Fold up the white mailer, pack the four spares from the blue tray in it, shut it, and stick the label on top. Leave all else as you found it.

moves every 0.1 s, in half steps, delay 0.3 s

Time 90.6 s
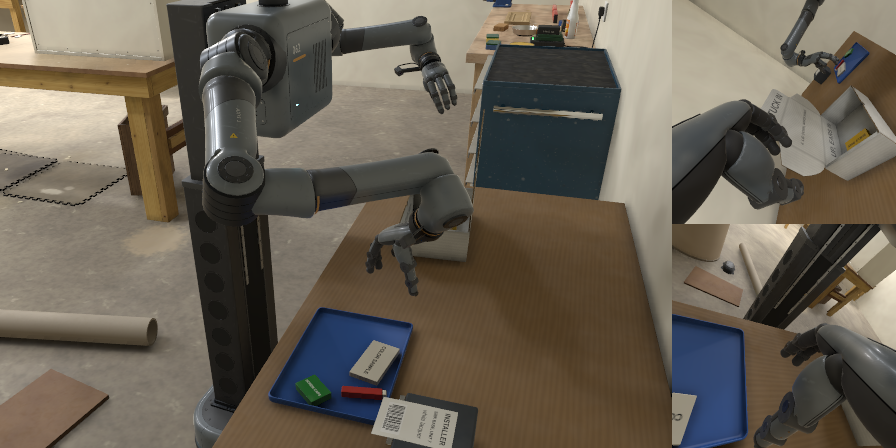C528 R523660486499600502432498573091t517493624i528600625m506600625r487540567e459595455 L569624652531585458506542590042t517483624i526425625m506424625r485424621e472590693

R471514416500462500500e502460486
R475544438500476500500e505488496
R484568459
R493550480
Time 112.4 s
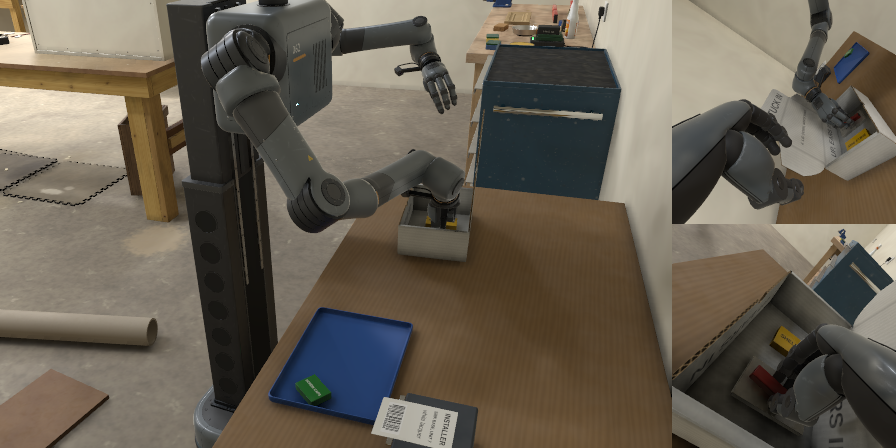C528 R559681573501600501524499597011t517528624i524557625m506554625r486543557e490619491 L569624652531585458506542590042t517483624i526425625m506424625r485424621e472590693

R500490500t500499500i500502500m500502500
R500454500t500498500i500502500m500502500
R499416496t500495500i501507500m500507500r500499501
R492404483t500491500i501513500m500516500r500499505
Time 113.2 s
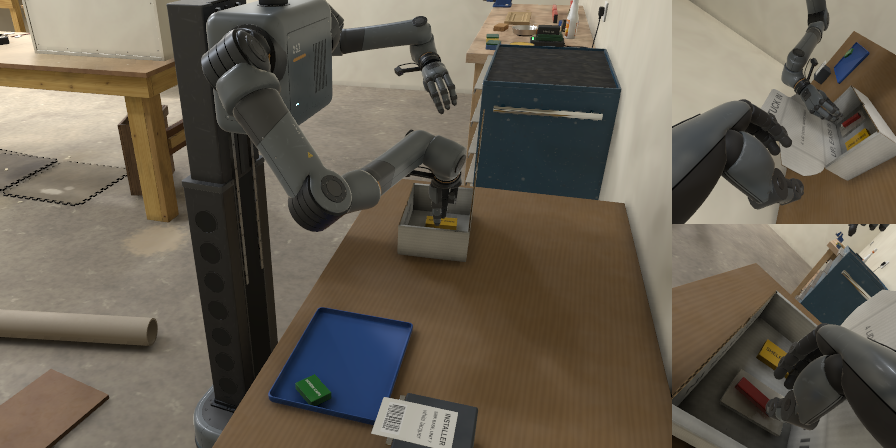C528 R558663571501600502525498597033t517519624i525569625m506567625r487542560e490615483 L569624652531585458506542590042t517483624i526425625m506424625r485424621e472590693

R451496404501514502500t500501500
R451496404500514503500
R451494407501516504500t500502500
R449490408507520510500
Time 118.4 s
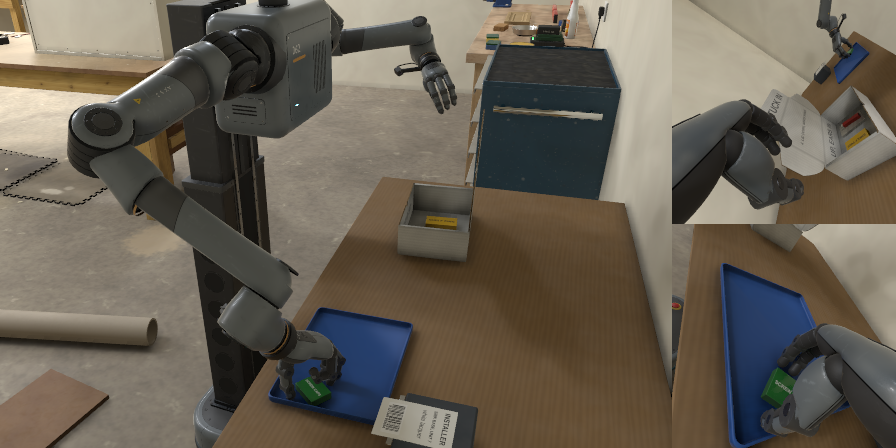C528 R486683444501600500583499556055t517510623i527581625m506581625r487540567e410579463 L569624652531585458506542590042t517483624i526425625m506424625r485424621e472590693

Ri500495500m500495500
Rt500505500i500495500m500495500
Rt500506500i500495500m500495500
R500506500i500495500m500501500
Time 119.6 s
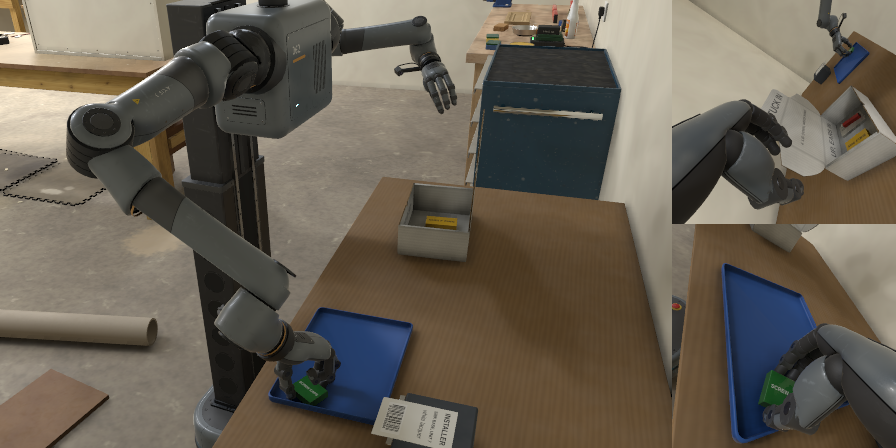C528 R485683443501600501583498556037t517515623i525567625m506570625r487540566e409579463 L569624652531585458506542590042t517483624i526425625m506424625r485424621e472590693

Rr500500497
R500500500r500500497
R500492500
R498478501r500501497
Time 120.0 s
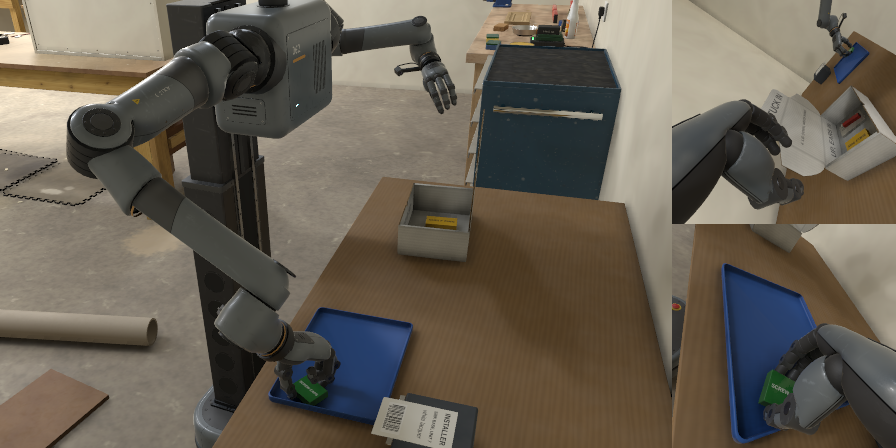C528 R485683443501600501583498556036t517516623i525567624m506569624r487540562e409579463 L569624652531585458506542590042t517483624i526425625m506424625r485424621e472590693

R497454500
R499422498500502500500e487434500
R501422502r500501499e488434501
R502460503
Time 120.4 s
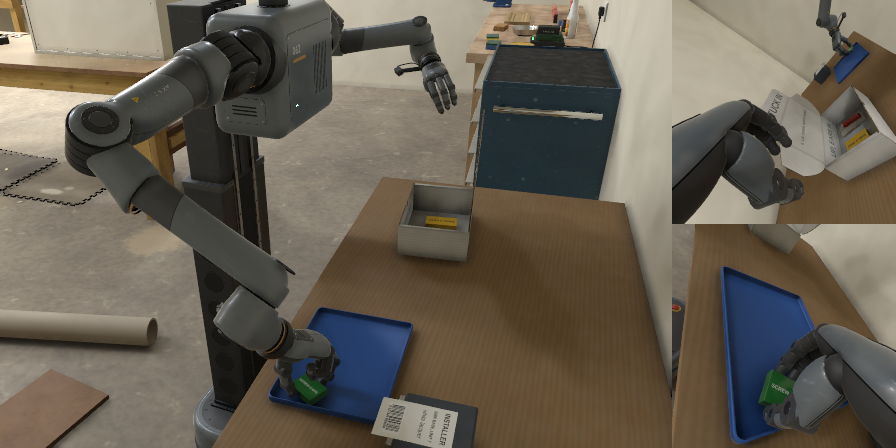C528 R485681443502600501583498556035t517516623i525567624m506569624r487541559e409578463 L569624652531585458506542590042t517483624i526425625m506424625r485424621e472590693

R500490500
hold
hold
hold
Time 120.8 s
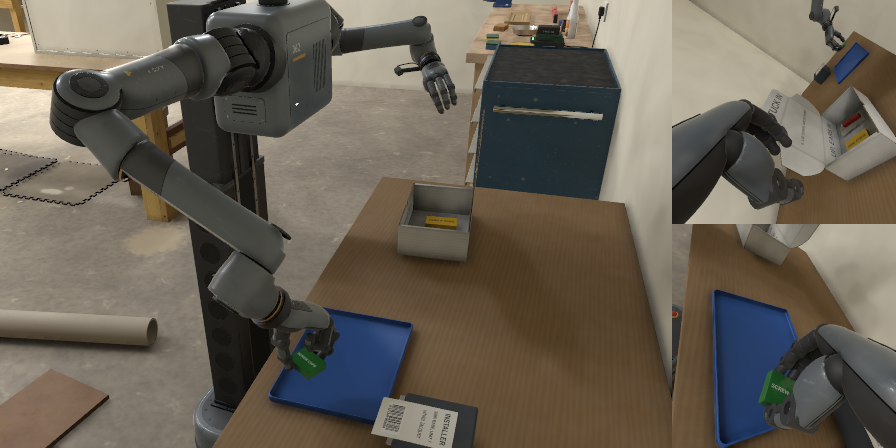C528 R485667444502600501583498556035t517516623i525567624m506569624r487542557e406567463 L569624652531585458506542590042t517483624i526425625m506424625r485424621e472590693

hold
hold
hold
hold
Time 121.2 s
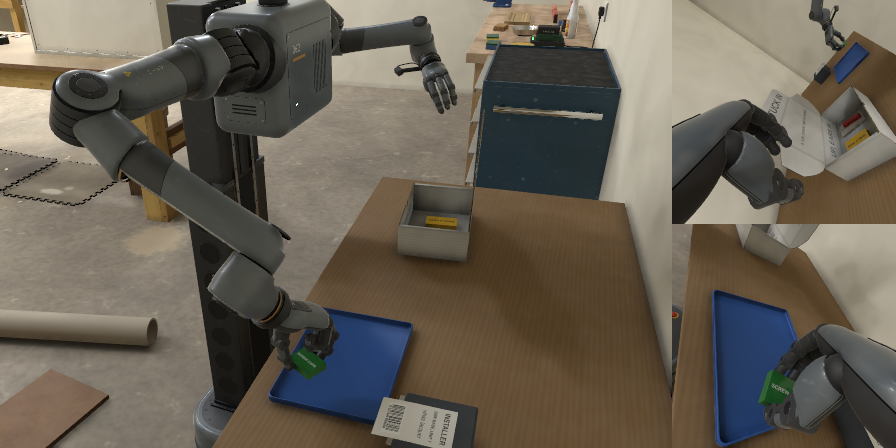C528 R485667443502600501583498556035t517516623i525567624m506569624r487542557e406567464 L569624652531585458506542590042t517483624i526425625m506424625r485424621e472590693

R522496539500492500500
R548490576500486500500e523476485
R558488589500484500500e537468476
R559488591500484500500t500515498r500501499
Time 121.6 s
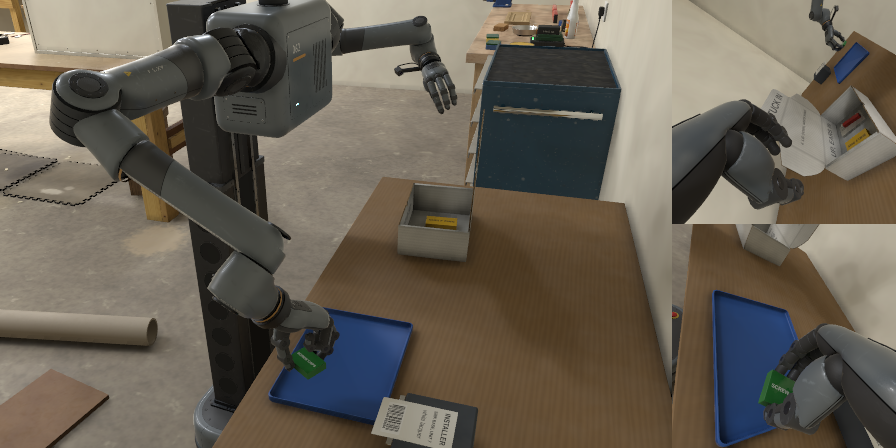C528 R485667444502600501583498556035t517516623i525567624m506569624r487542557e407566463 L569624652531585458506542590042t517483624i526425625m506424625r485424621e472590693

R557488590500484500500
R555488589500482500500
R557488587502482499500
R558488589500484497500
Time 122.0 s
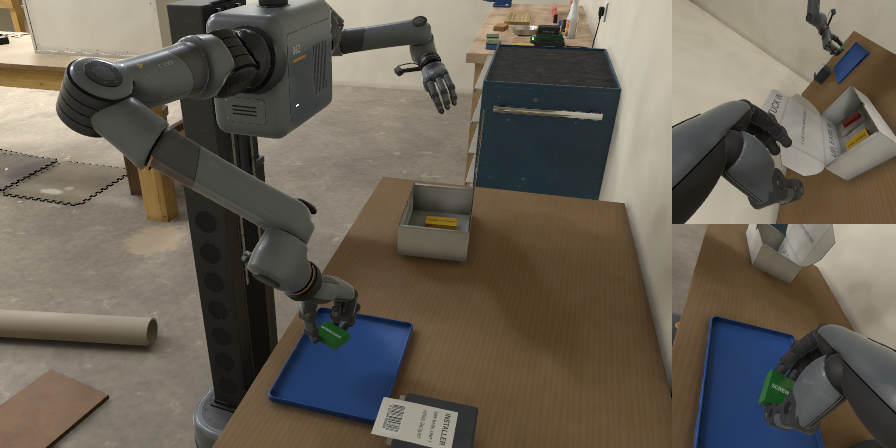C528 R496665462501600501576498565035t517516623i525567624m506570624r486542557e414561459 L569624652531585458506542590042t517483624i526425625m506424625r485424621e472590693

R557488590500484497500
R557488590500484500500
R558488589500484500500
R559488586502484499500
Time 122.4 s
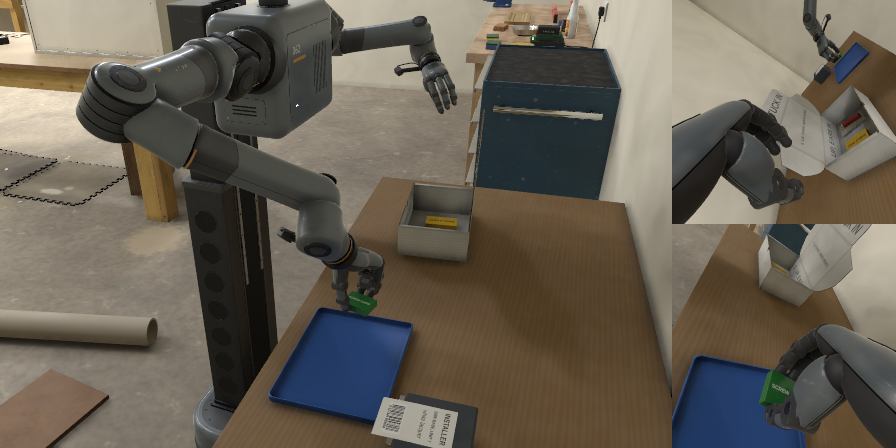C528 R509663482501600501567498574035t516516623i525567624m506570625r486543556e422564455 L569624652531585458506542590042t517483624i526425625m506424625r485424621e472590693

R557488587502484499500
R558488589499484498500
R558488589499484498500
R555488589502484499500
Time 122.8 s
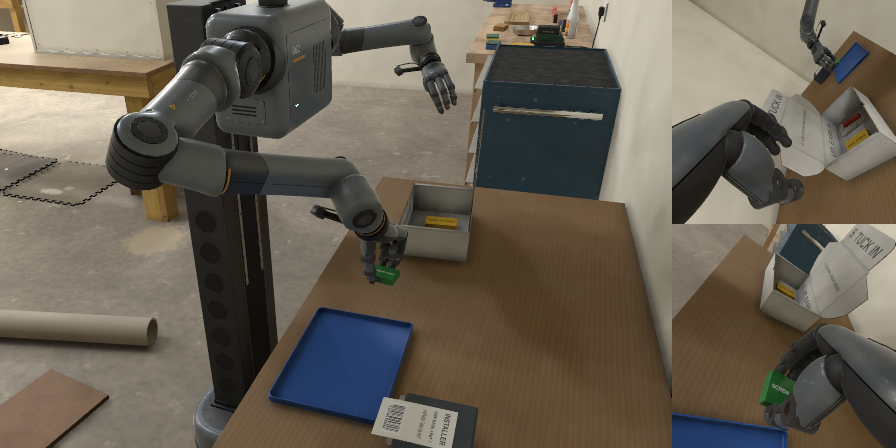C528 R522660504501600502556498583035t516516623i525567624m506570625r486543556e433587455 L569624652531585458506542590042t517483624i526425625m506424625r485424621e472590693

R554488590502482499500
R554490590500482500500
R548494592500486500500
R543496596502492499500
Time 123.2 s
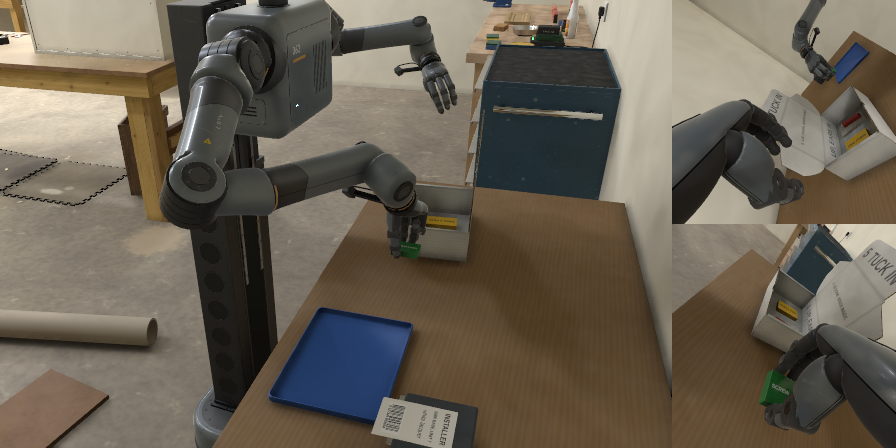C528 R533658522501600502546498589035t516516623i525567624m506570625r486543556e446600457 L569624652531585458506542590042t517483624i526425625m506424625r485424621e472590693

R537498598502494499500
R534500600500494497500
R531502600499494498500
R531502600500494500500
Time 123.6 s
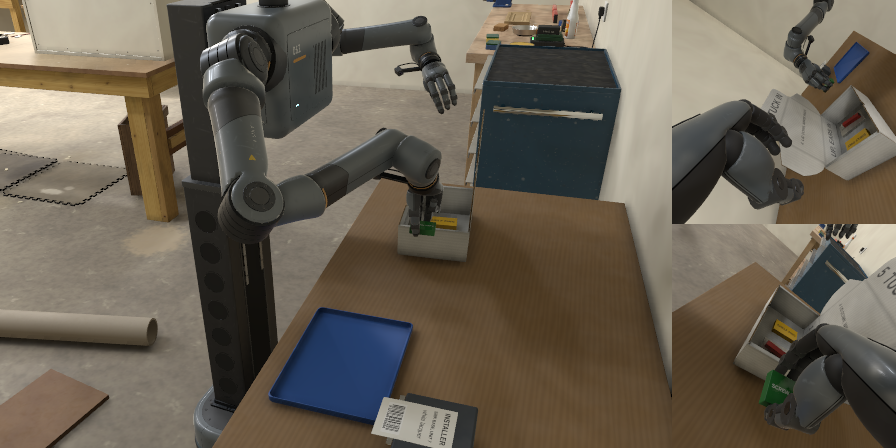C528 R544657542500600502537498593035t516516623i525567624m506570625r486543556e466611466 L569624652531585458506542590042t517483624i526425625m506424625r485424621e472590693

R534502600502494499500
R534502600502494499500
R531502600502494499500
R531506597502494499500
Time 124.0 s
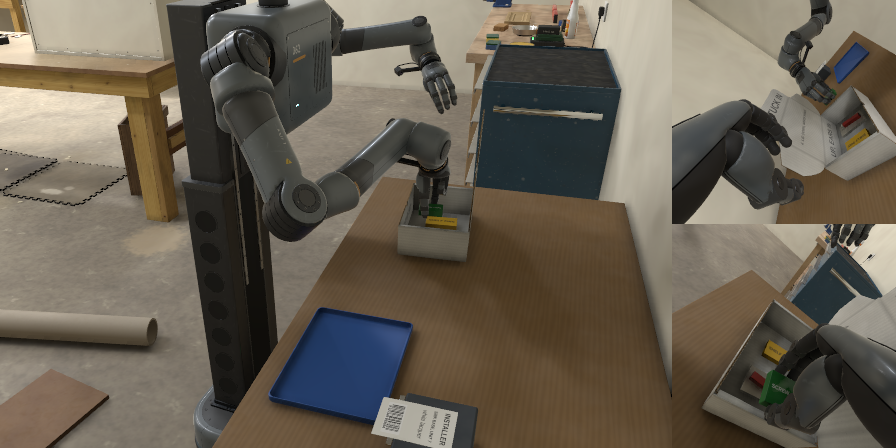C528 R551657565500600502532499595035t516516623i525567624m506570625r486543556e483616479 L569624652531585458506542590042t517483624i526425625m506424625r485424621e472590693

R529528586502494499500
R524554570500496497500
R514580537
R506592511502500499500
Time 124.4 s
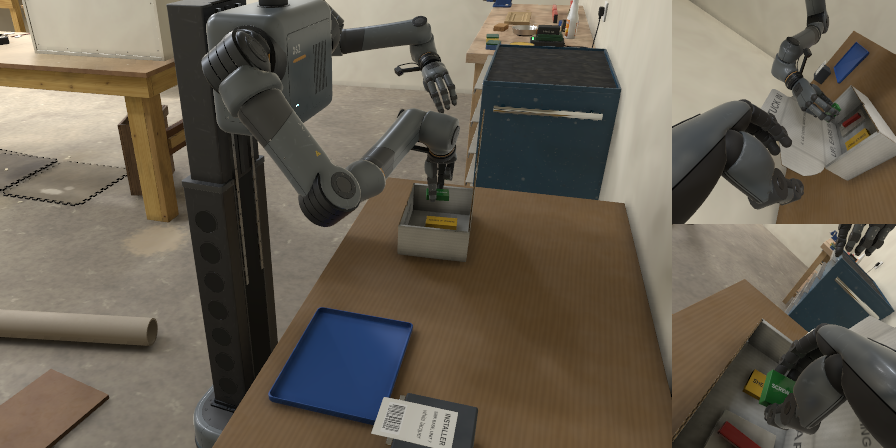C528 R559659590500600502527498596035t516516623i525567624m506570625r486543556e499617500 L569624652531585458506542590042t517483624i526425625m506424625r485424621e472590693

R500568497
R499532496
R499514498
R499512498
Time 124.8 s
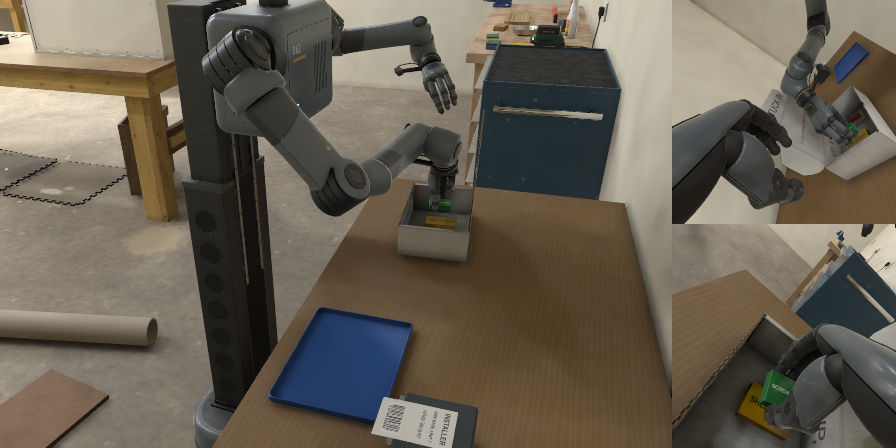C528 R562674598500600501525498597035t516516623i525567624m506570625r486543556e499619507 L569624652531585458506542590042t517483624i526425625m506424625r485424621e472590693

R500508500
hold
hold
hold
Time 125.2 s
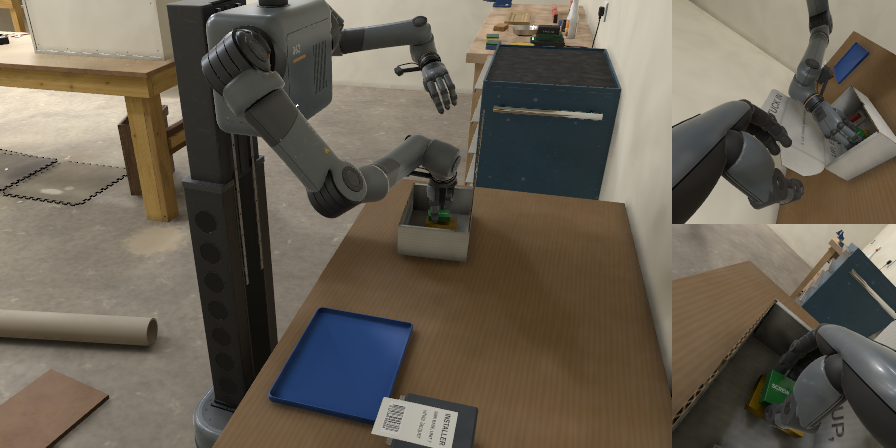C528 R562679597501600502525498597035t516516623i525567624m506570625r486543556e498621507 L569624652531585458506542590042t517483624i526425625m506424625r485424621e472590693

Rt501507499i500497499m500497499 L509494485498492517500t500495500i500505500m500505500r500504500
R499498498t500501500i500499500m500499500 L520488470494486535500
Rt500499500i500501500m500501500 L525484463493484540500t500495500i500502500m500501500r500504500e542470516
R502490499t500499500i500502500m500502500 L524486466493484540500t501487498i500506499m500503499e544466514
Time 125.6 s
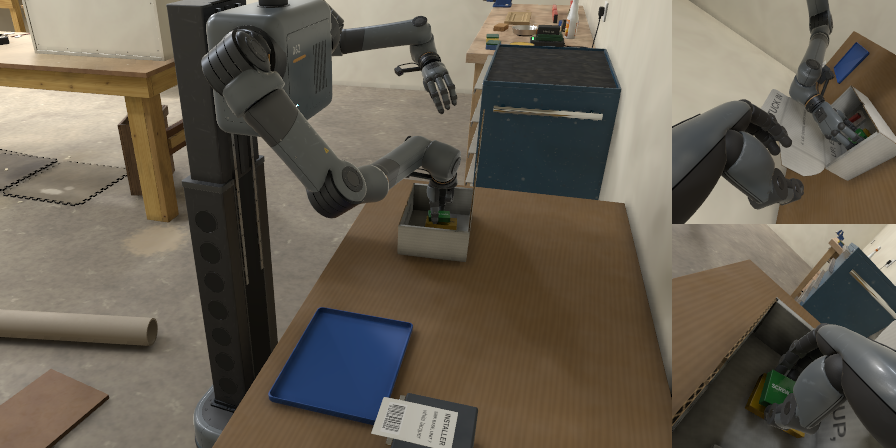C528 R562679597501600502525498597035t516516623i525567624m506570625r486543556e498621508 L569624652530586458505543590041t517482624i526425625m506424625r485424621e472590693

R500452500t500499500i500502500m500502500 L523486467492484539500t500498500i500502500m500501500e540468512
R499414498t500498500i500503500m500503500 L522486466492484539500t500502500i500499500e540472510
R495400486t500494500i501511500m500509500r500499504 L522486466493484540500e543472507
R488404471t501496500r500497506 L522486466493484540500i500499500e541490501
